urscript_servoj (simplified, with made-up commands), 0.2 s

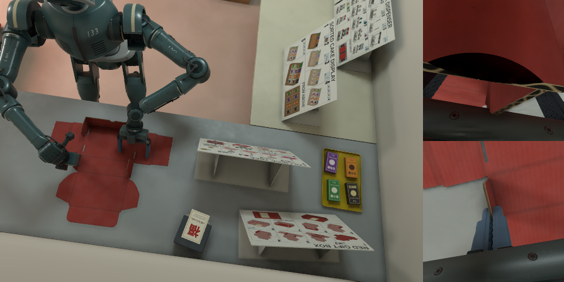R joints 92 6 -98 52 -77 89 -128, 558 -41 60, -13 2 -99, 13 99 0, 2. L joints 93 54 -112 118 -130 55 -112, 498 193 18, 54 -11 -84, 21 98 0, 110. Torso joints 367. Base. Camera 927 427 1313, -35 8 -93, 2 100 8
right: servoj([1.6078, 0.1083, -1.7188, 0.9053, -1.3501, 1.5572, -2.2253])
right: rq_move(250)
left: servoj([1.6269, 0.9372, -1.9509, 2.0583, -2.2629, 0.9636, -1.9571])
left: rq_move(1)
set_torso([0.367])
set_base([0.000, 0.000, 0.0000])

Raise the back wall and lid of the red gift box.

right: servoj([1.6087, 0.1026, -1.7202, 0.8945, -1.3514, 1.5629, -2.2301])
right: rq_move(246)
left: servoj([1.5978, 0.9486, -1.9628, 2.0676, -2.3331, 0.9469, -1.9228])
set_base([0.000, 0.000, -0.0005])
